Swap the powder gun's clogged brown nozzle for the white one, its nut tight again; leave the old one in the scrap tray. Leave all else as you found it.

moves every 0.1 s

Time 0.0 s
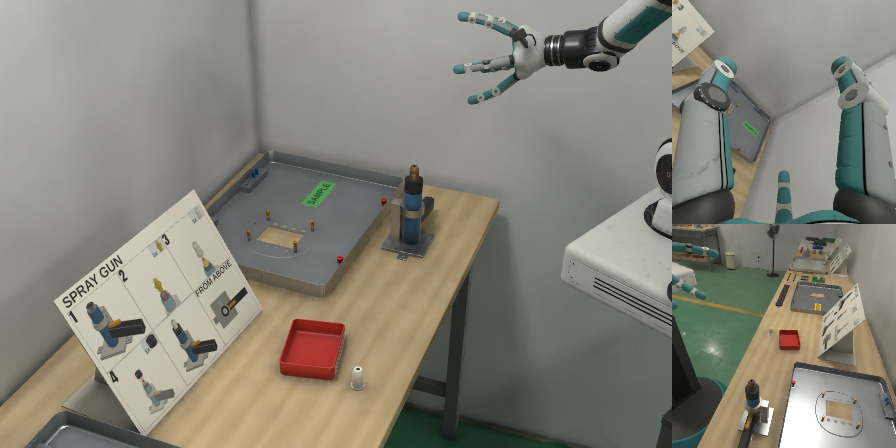C533 R564675672410520539541504591158t500410647i585472647m553573647r447573647l415472647e646597574

R501500500
R498506502499500499500t500504500i496501500m498497500r502497500l504501500
R494516506496500498500t500507500i493502500m496494500r504494500l507502500
R491523509491501495500t500510500i491503500m494492500r506492500l509503500
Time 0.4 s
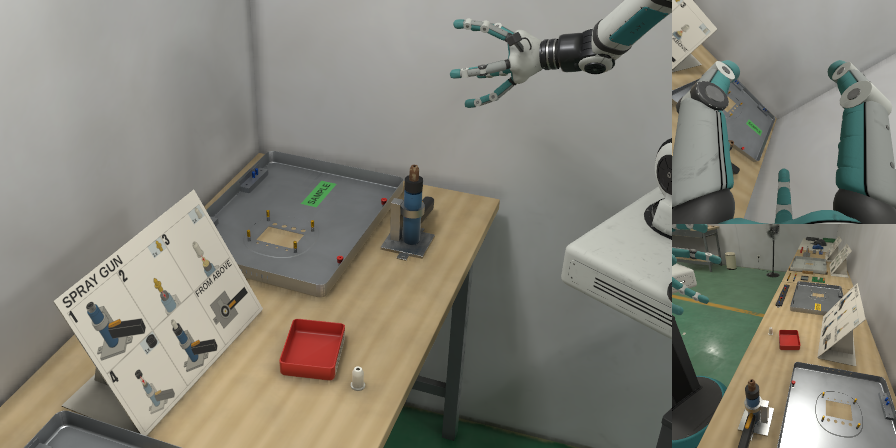C533 R562680674411525538541507591152t500416647i580474647m550568647r450568647l420474647e645597578

R490526510486503491500t500510500i491503500m494492500r506492500l509503500
R490526508483504488500t500509500i490503500m494492500r506492500l510503500
R490525508482504487500t500506500i490504500m494491500r506491500l510504500
R490524508482505487500t500505500i490504500m494491500r506491500l510504500
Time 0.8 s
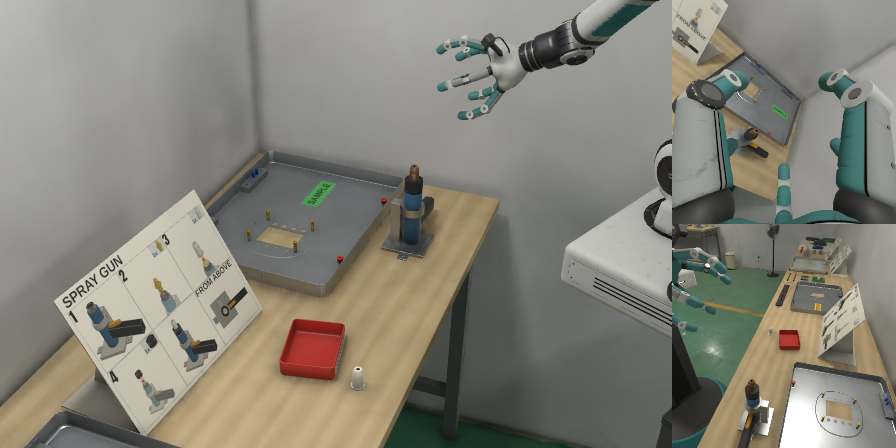C533 R557692678419549533549522585128t500427647i568478647m542558647r458558647l432478647e642597584

R490524509482507487500t500505500i490504500m494491500r506491500l510504500
R491522509484508487500t500506500i490503500m493491500r507491500l510503500
R491521508486507487500t500507500i496501500m497497500r503497500l504501500
R491520507486507488500t500508500i496501500m497497500r503497500l504501500
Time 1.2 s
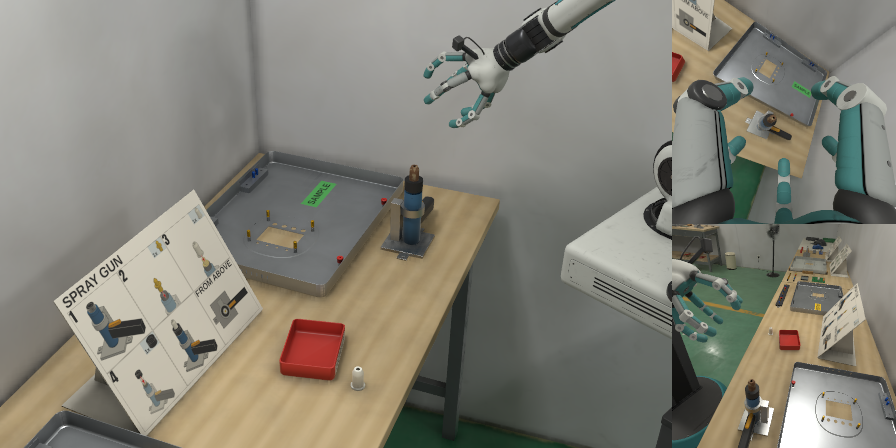C533 R553703681435571527562530572109t500434647i559481647m536549647r464549647l441481647e636599592

R492520507487508488500t500509500i496501500m498497500r502497500l504501500
R492520507488509488500t500502500i492502499m495493499r505493499l508502499
R491521506487509488500t500497500i500500499m500500499r500500499l500500499
R491522507487510487500t500499500i500500499m501500500r499500500l500500499
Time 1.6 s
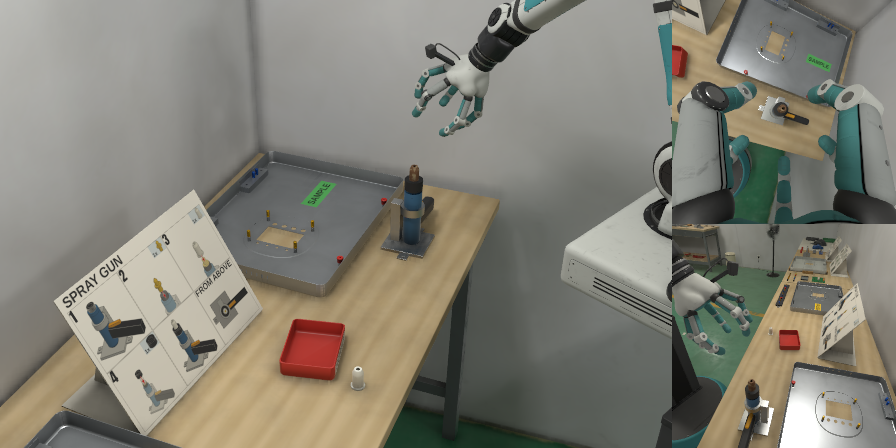C533 R549713684452586518576530557101t500437647i554482646m533546646r467546646l446482646e628603601

R491523508488511485500t500504499i502500500m501502500r499502500l498500500
R491524508489512484500t500511499i486505499m491488499r509488499l514505499
R490525509489512484500t500501500i500500501m499500500r501500500l500500501
R490525509490513484500t500500501m502502500r498502500
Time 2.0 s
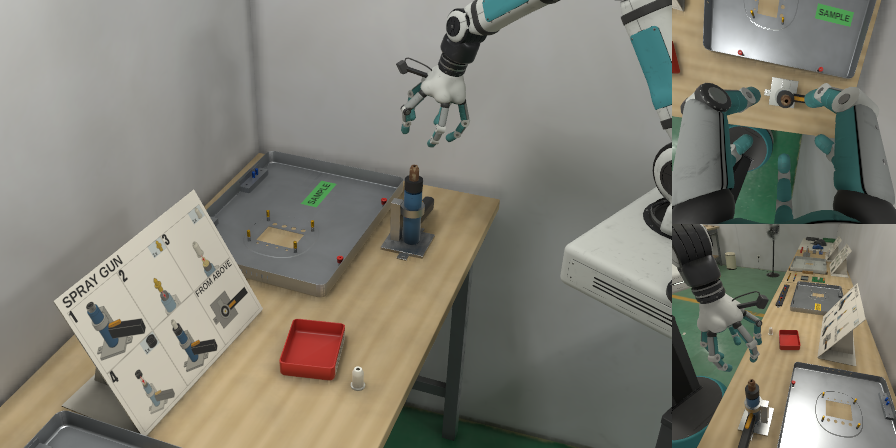C533 R544725688477597509591518538091t500443647i550484647m530542646r470542646l450484647e616612612

R490526509491513484500t500498500
R489527508493512485500i503499500l497499500
R490526508495509488500m501501500r499501500
R492522507497505493500
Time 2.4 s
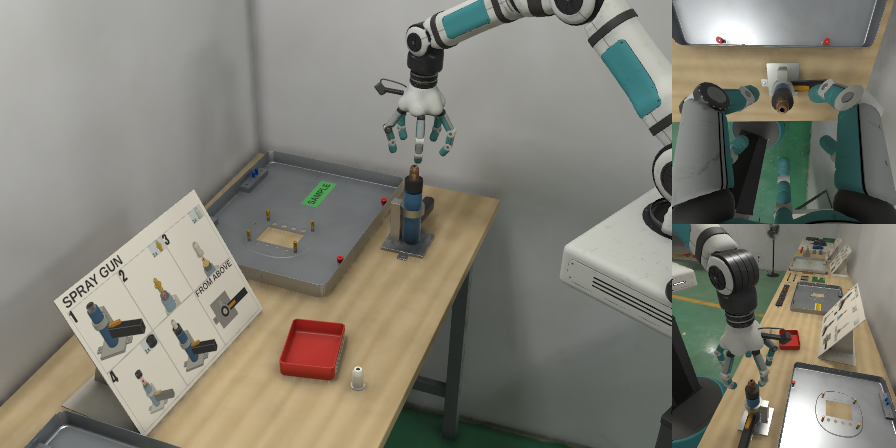C533 R540737692499600500598501522099t500442646i555482647m534546646r466546646l445482647e603626623

R496514505
R499505501500500500500
hold
hold
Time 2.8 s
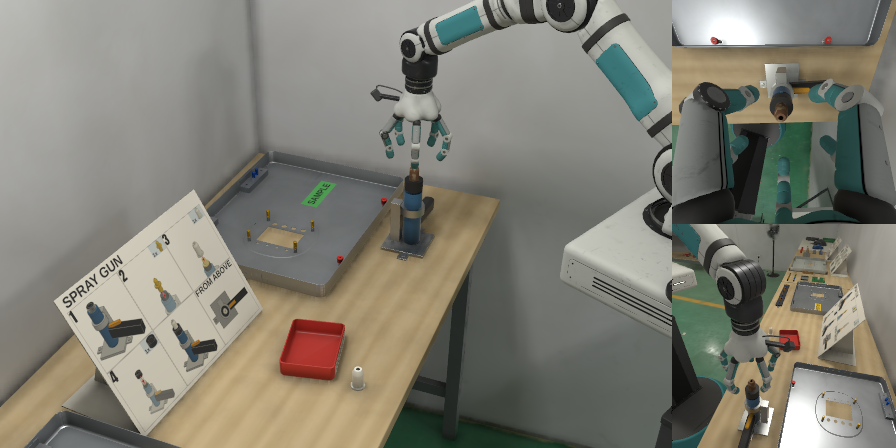C533 R539739693500600500598500521099t500442646i555482647m534546646r466546646l445482647e600630625

hold
hold
R502499500
R503498500
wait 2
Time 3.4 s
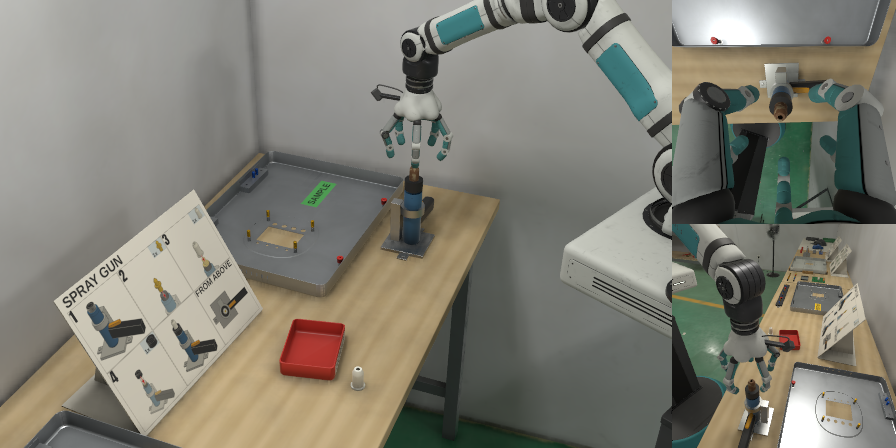C533 R539739693500600500598500521099t500442646i555482647m534546646r466546646l445482647e600630625

R501501500
R501512498t500504500i496501500m498497500r502497500l504501500
R501523496t500507500i493502500m495494500r505494500l507502500
R501526496t500510500i490503500m494492500r506492500l510503500
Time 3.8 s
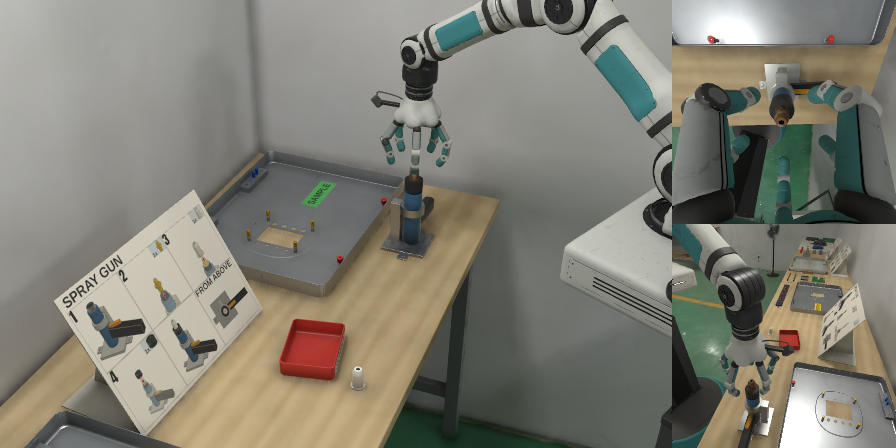C533 R539745692500600500598500521093t500446646i552483647m532544646r468544646l448483647e599632626

R502524498t500511500i489503500m493491500r507491500l511503500
R502522499t500511500i489504500m493490500r507490500l511504500
R501520500t500511500i489504500m493490500r507490500l511504500
R501518500t500511500i489504500m493491500r507491500l511504500
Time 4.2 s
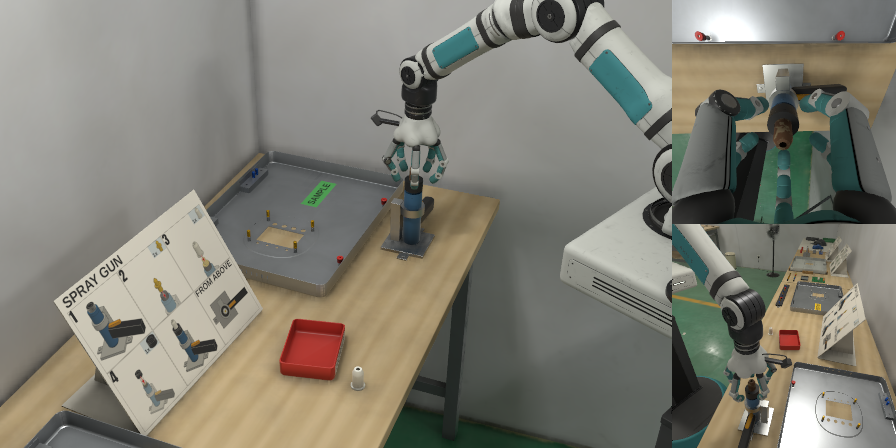C533 R539755692500600500598500521065t500459647i539487647m524533647r476533647l461487647e597636628

R501517500t500511500i489504500m493491500r507491500l511504500
R502510500t500511500i488504500m493491500r507491500l512504500
R502502499t500511500i488504499m493490500r507490500l512504499
Rt500503499i495501498m497496499r503496499l505501498
